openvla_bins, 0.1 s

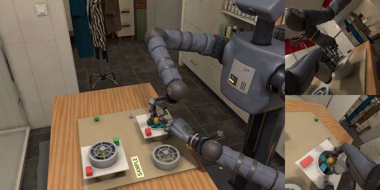R 66 107 1085, 2 85 52, -51 -44 74, 16, tips 15 32 124, 24 63 125, 5 62 124, -10 43 56, -22 42 51. L 115 147 1045, -50 25 83, 44 90 -1, 0, tips 21 -44 80, 17 -48 124, 6 -44 74, -10 -40 66, -22 -39 60. Base. Camera 757, -2 -85 -52

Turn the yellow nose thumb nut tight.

128 128 128 128 120 124 7 126 121 130 129 134 129 128 132 129 128 128 128 128 128 128 128 128 128 128 128 128 0 128 128 128 128 128 128 128 128 128 128 128 128 128 128 128 128 128 128
